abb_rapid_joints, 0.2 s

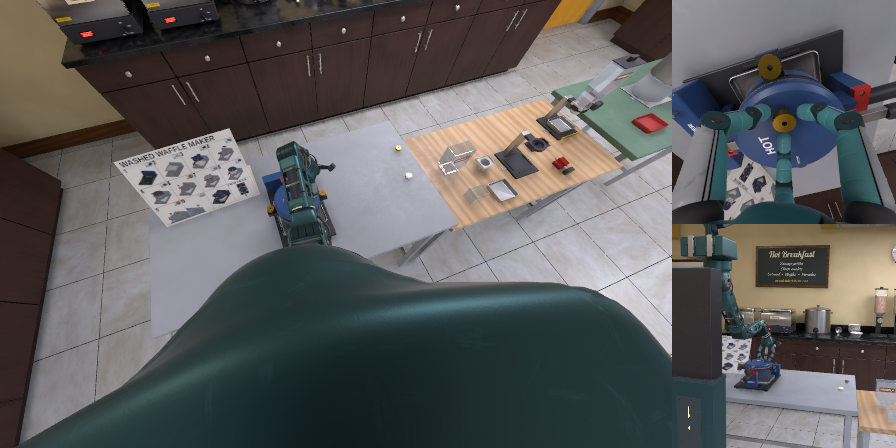R joints 3 33 68 -21 -74 -140, 590 -60 170, -8 7 -99, -74 67 11, 37, tips 0 -27 152, 23 13 152, -24 14 152. Torso joints 828. Base. Camera 88 -18 901, 41 -13 -90, -30 -95 0
MoveAbsJ [3.5,32.5,68.2,-21.3,-74.1,-140.2], vmax, fine, tool0;
g_MoveTo 37.4;
Set_thumb [0.0,-27.0,151.9];
Set_index [23.0,13.3,152.0];
Set_middle [-23.8,13.8,152.0];
Set_torso [827.9];
Set_base [0.0,0.0,0.0];

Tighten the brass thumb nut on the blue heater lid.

MoveAbsJ [5.3,30.5,71.5,-9.0,-68.7,-164.1], vmax, fine, tool0;
g_MoveTo 37.5;
Set_thumb [0.0,-26.3,151.9];
Set_index [23.1,12.6,152.0];
Set_middle [-23.3,13.6,151.9];
